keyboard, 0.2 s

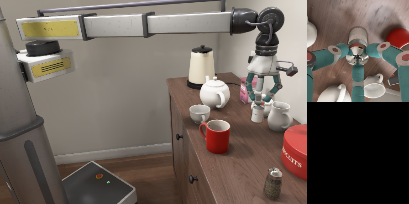R 327 330 684, 0 100 0, -100 0 4, 28, tips 0 -23 146, 19 11 147, -19 11 146. Camera 1348, -3 42 91, 100 8 0

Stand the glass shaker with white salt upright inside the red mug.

> d1 r8 x15
